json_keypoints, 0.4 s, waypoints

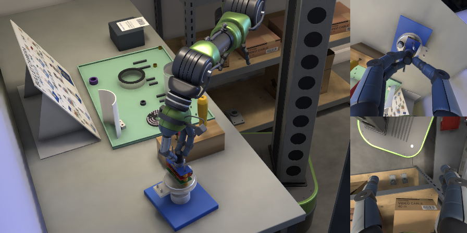R 116 -246 655, 6 15 -99, 91 40 12, 126, tips 0 -75 146, 12 74 147, -12 74 147. L 342 731 1042, -2 -3 -100, 64 76 -3, 13, tips 0 15 146, 12 -16 147, -12 -13 146. Base. Camera 298 1639 1902, 4 -77 -63, -100 -1 -4
{"right": {"points": [108.8, -264.0, 773.8, 49.4, -275.0, 647.0, 182.1, -216.2, 663.9], "thumb": [0.0, -74.9, 145.6], "index": [11.5, 73.7, 146.7], "middle": [-11.5, 73.7, 146.7]}, "left": {"points": [344.2, 734.8, 1161.7, 352.8, 743.8, 1041.2, 331.8, 718.8, 1042.3], "thumb": [0.0, 15.2, 145.6], "index": [11.5, -15.9, 146.9], "middle": [-11.5, -13.2, 146.3]}, "base": [0.0, 0.0, 0.000]}

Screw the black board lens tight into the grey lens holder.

{"right": {"points": [108.7, -263.7, 774.0, 49.4, -274.5, 647.1, 182.1, -215.9, 664.1], "index": [11.5, 73.6, 146.8], "middle": [-11.5, 73.6, 146.8]}, "left": {"points": [347.2, 730.4, 1161.2, 357.4, 730.7, 1040.8, 328.6, 729.3, 1041.8], "thumb": [0.0, 13.5, 144.8], "index": [11.5, -14.2, 146.3], "middle": [-11.5, -12.2, 146.3]}, "base": [0.1, 0.1, 0.000]}
